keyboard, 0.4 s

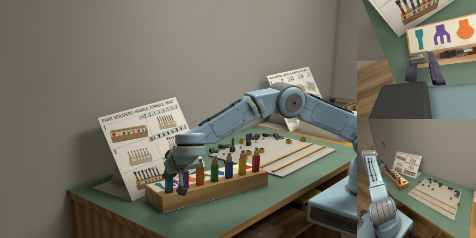R -37 557 1415, -36 71 60, 85 0 52, 21. Base. Camera 1526, 0 26 97, 100 0 0

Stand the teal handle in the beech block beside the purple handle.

> f25 x21
